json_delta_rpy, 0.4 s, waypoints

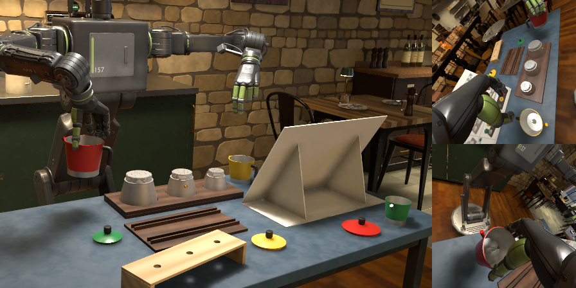R 452 -260 200, 0 0 -100, -65 76 0, 96, tips 15 -12 123, 21 103 125, 4 98 126, -13 95 121, -27 93 108. L 470 251 252, -1 0 -100, -64 77 1, 44, tips 16 -17 124, 23 -76 125, 6 -76 125, -10 -40 66, -21 -39 60. Base. Camera 1705 -847 567, -75 61 -26, 62 78 6

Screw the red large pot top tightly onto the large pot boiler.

{"right": {"position": {"x": 17.7, "y": 94.7, "z": -0.1}, "rotation": {"roll": -0.2, "pitch": -0.2, "yaw": 12.3}, "grip": 0.86, "thumb": {"thumb_x": 1.7, "thumb_y": 37.9, "thumb_z": 5.0}, "index": {"index_x": -1.0, "index_y": -18.5, "index_z": 3.0}, "middle": {"middle_x": 0.3, "middle_y": -7.4, "middle_z": 0.0}, "ring": {"ring_x": 0.5, "ring_y": 0.6, "ring_z": -0.1}, "little": {"little_x": -0.5, "little_y": 2.1, "little_z": -1.1}}, "left": {"position": {"x": 0.4, "y": 1.0, "z": -0.2}, "rotation": {"roll": 0.0, "pitch": -0.1, "yaw": 0.0}, "grip": 0.47, "thumb": {"thumb_x": -0.4, "thumb_y": 0.5, "thumb_z": 0.2}, "index": {"index_x": 0.0, "index_y": -0.1, "index_z": 0.0}, "middle": {"middle_x": 0.0, "middle_y": -0.3, "middle_z": 0.0}, "ring": {"ring_x": -0.1, "ring_y": 0.0, "ring_z": 0.0}, "little": {"little_x": 0.5, "little_y": -0.1, "little_z": -0.5}}, "base": {"forward": -0.1, "left": 0.0, "turn_left": 0.0}}
